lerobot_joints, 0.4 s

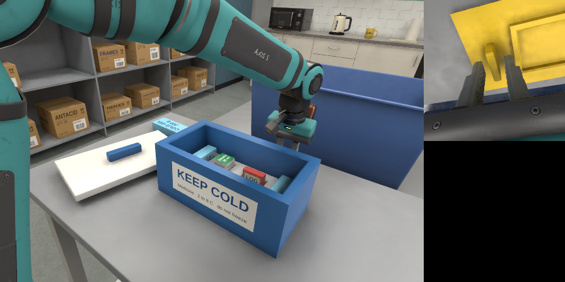R joints 10 8 104 3 60 -17, 735 -113 34, 14 2 -99, -10 100 0, 26. Camera 134 -327 399, 69 54 -48, 64 -77 4
{"j1.pos": 10.3, "j2.pos": 7.8, "j3.pos": 104.3, "j4.pos": 2.6, "j5.pos": 60.1, "j6.pos": -17.2, "grip.pos": 23}

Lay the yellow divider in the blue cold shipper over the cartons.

{"j1.pos": 10.3, "j2.pos": 8.1, "j3.pos": 105.2, "j4.pos": 2.7, "j5.pos": 58.9, "j6.pos": -17.1, "grip.pos": 23}
